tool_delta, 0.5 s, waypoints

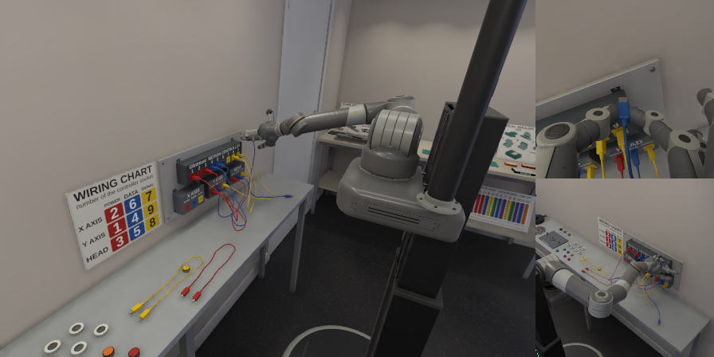R -73 378 1297, -78 39 49, 62 33 71, 8, tips 0 -18 175, 30 98 175, 0 13 178, -30 97 175. Base. Camera 1523, 2 41 91, 100 -6 0

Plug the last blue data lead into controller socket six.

R444466442463471490492t500529485i500498501m500456470r500499501 B500500500
